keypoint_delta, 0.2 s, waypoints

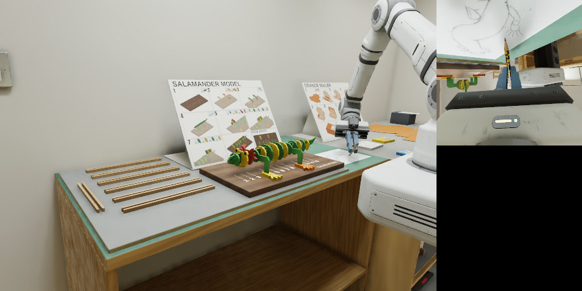R 481 243 980, -22 57 -79, 96 0 -27, 6. Base. Camera 293, 1 24 97, 100 -2 0

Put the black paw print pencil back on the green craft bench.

R495490524505499498496499501 B500500500
